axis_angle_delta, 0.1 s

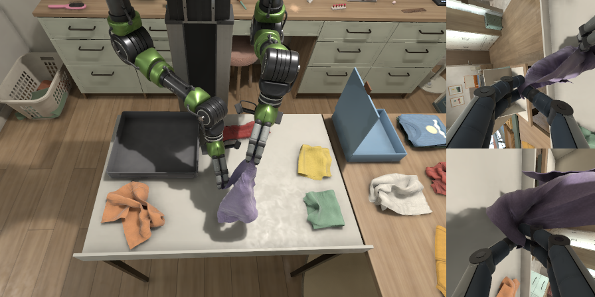R 466 70 117, 83 17 -52, 52 10 85, 0, tips 0 -4 146, 12 5 148, -12 4 147. L 483 146 304, 79 -29 -53, -50 19 -85, 0, tips 0 6 146, 12 -3 148, -12 -3 147. Base. Camera 828 35 868, -55 5 -83, 4 100 3

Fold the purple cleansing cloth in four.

right position: 0.0 -0.2 -0.1; rotation: -0.77 0.63 0.08 0.4; thumb: 0.0 1.7 -0.9; index: 0.0 -1.4 -0.7; middle: 0.0 -1.4 -0.7
left position: -0.1 0.0 0.1; rotation: -0.47 0.74 -0.47 0.1; thumb: 0.0 -1.7 -0.9; index: 0.0 1.4 -0.7; middle: 0.0 1.4 -0.6
base: 0.0 0.0 0.0
